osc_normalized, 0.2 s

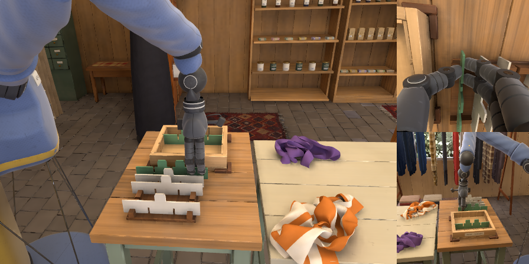R 512 -502 53, -3 -9 -100, -55 -83 9, 0, tips 0 -11 176, 15 9 178, -15 9 177. Camera 160 -1190 549, 42 80 -44, 88 -48 -3

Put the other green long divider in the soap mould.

[-0.004, -0.002, 0.050, 0.000, 0.000, 0.000, 1.00, 0.000, 0.000, 0.000, 0.000, 0.000, 0.000, 0.000, 0.000, 0.000]
